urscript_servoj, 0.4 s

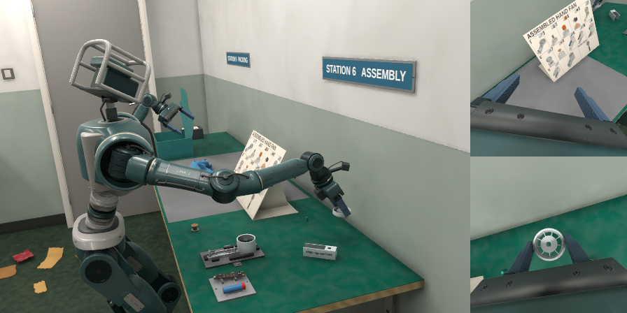R joints 71 26 -47 41 -133 68 11, 726 -341 113, 50 -4 -87, -7 -100 0, 61. L joints -17 58 65 123 101 -90 135, 350 421 315, 71 -40 -58, -68 -61 -41, 110. Torso joints 373. Base. Camera 45 -1487 694, 26 93 -28, 95 -29 -7
servoj([1.2339, 0.4510, -0.8261, 0.7218, -2.3157, 1.1880, 0.1962]) # right
rq_move(114) # right
servoj([-0.3024, 1.0050, 1.1344, 2.1445, 1.7578, -1.5638, 2.3553]) # left
rq_move(0) # left
set_torso([0.373])
set_base([0.000, 0.000, 0.0000])

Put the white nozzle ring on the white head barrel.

servoj([1.2323, 0.4522, -0.8261, 0.7254, -2.3164, 1.1887, 0.1980]) # right
rq_move(128) # right
set_base([-0.030, -0.015, -0.0142])
